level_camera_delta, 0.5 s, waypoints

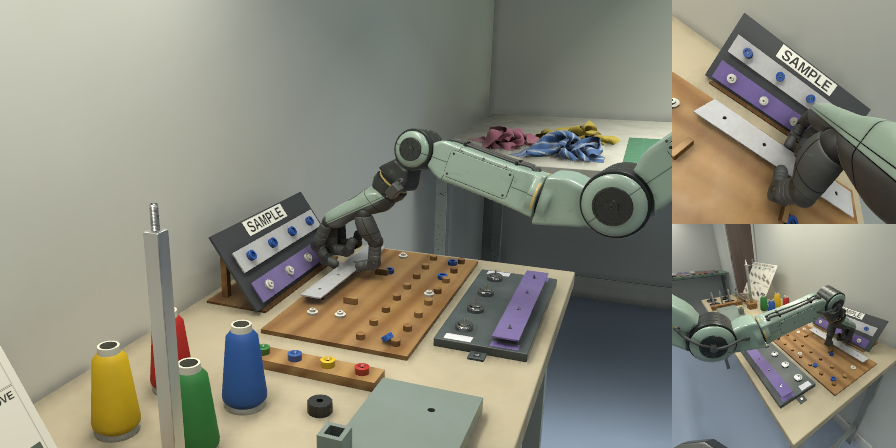R 17 455 1245, -2 100 -5, -92 0 39, 19, tips 22 29 129, 23 81 131, 8 52 90, -13 48 80. Camera 1272, 0 28 96, 100 1 0

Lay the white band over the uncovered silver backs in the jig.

R500501500500499500484t500506498i501494497m500499493r500500495
